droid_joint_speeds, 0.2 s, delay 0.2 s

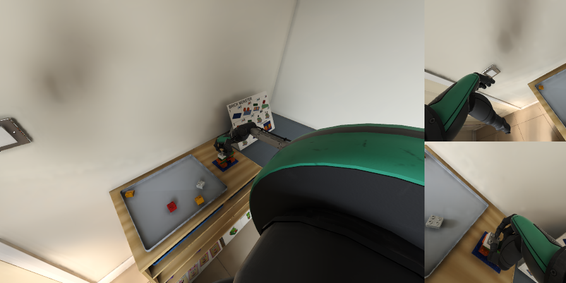R joints -13 60 11 90 67 -49 -10, 436 -515 117, 0 1 -100, 100 3 0, 8, tips 18 31 107, 19 62 108, 7 45 63, -10 43 56, -22 42 51. L joints 87 22 -46 98 51 -115 52, 494 71 521, 1 1 -100, -100 0 -1, 96, tips 15 12 123, 21 -106 124, 4 -106 125, -13 -107 122, -28 -104 102. Torso joints 373. Base. Head -45 37. Camera 71 -62 645, 55 -57 -61, -71 -70 2

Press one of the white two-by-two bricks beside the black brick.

[0.80, -0.11, -0.36, -0.96, 0.15, -0.05, -0.64, 1.00, 0.000, 0.000, 0.000, 0.000, 0.000, 0.000, 0.000, 0.000, 0.000, 0.000, 0.000, 0.000, 0.000, 0.000, 0.000, 0.00, 0.00, 0.00, 0.00, 0.00, 0.00, 0.00, 0.00, 0.000, 0.000, 0.000, 0.000, 0.000, 0.000, 0.000, 0.000, 0.000, 0.000, 0.000, 0.000, 0.000, 0.000, 0.000, 0.000, 0.000, 0.000, 0.00, 0.00, 0.00]
